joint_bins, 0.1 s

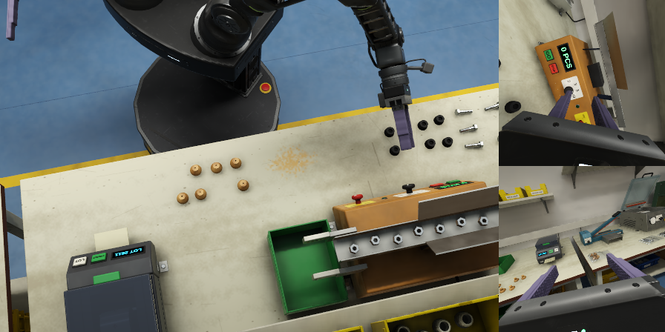R joints 31 -15 -10 143 80 54 39, 449 -260 281, 81 51 -28, 54 -84 4, 110. L joints 99 13 -16 123 106 72 -91, 90 711 159, 66 67 -34, 56 -14 81, 47. Torso joints 543. Camera 704 634 1337, -28 -17 -94, -54 84 1

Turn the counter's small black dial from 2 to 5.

done
